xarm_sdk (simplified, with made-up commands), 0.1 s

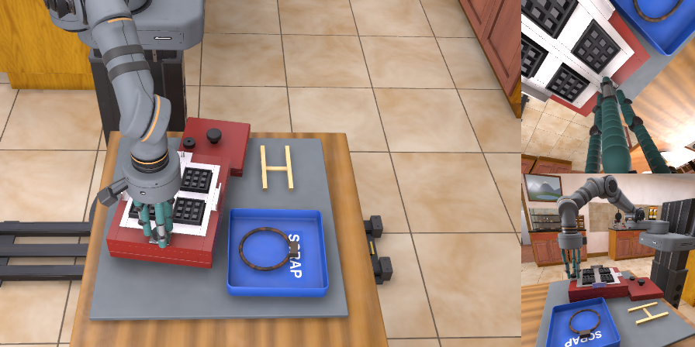R 630 123 954, 1 0 -100, 23 97 1, 33. Base. Camera 1354 245 1895, -68 6 -73, 4 100 5
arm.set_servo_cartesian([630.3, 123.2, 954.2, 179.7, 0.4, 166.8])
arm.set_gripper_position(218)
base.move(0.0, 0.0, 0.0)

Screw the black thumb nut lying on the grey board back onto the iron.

arm.set_servo_cartesian([630.0, 123.0, 954.1, 179.7, 0.1, 143.5])
arm.set_gripper_position(127)
base.move(0.0, -0.2, 0.0)
